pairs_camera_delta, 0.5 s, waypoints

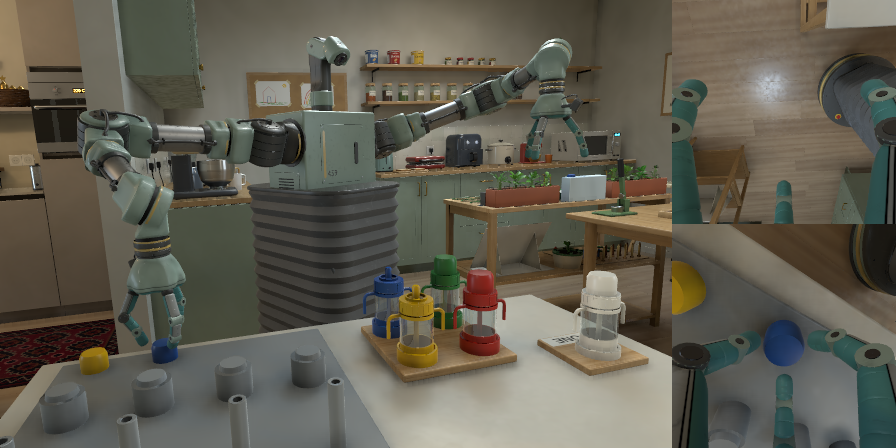R -312 201 801, 4 98 17, 96 -9 26, 50, tips 0 -33 146, 29 17 146, -28 17 147. L 556 -185 1162, 4 98 17, -73 14 -67, 142, tips 0 82 147, 71 -41 147, -71 -41 147. Base. Camera 373, -4 -98 -17

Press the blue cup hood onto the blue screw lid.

R: position x=+1 y=+20 z=+4 rotation rx=-0.1 ry=+0.0 rz=+0.0 thumb thumb_x=+0 thumb_y=+0 thumb_z=+0 index index_x=+0 index_y=+0 index_z=+0 middle middle_x=+0 middle_y=+0 middle_z=+0 | L: position x=+0 y=+0 z=+0 | base forward=+0 left=+0 turn_left=+0.0
